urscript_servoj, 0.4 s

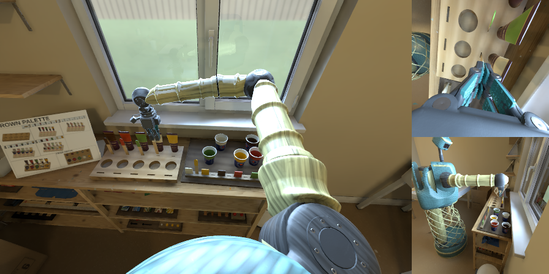R joints 99 44 76 99 95 81 3, 777 -203 182, 0 0 -100, 77 -64 0, 1. Torso joints 666. Base. Head -37 42. Camera 118 -51 741, 60 -44 -67, -60 -80 0
servoj([1.7226, 0.7726, 1.3234, 1.7208, 1.6566, 1.4212, 0.0521])
rq_move(253)
set_torso([0.666])
set_base([0.000, 0.000, 0.0000])
set_head([-0.6392, 0.7325])

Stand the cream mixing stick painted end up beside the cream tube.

servoj([1.7154, 0.7728, 1.3182, 1.7234, 1.6502, 1.4114, 0.0462])
rq_move(255)
set_base([0.000, 0.000, -0.0001])
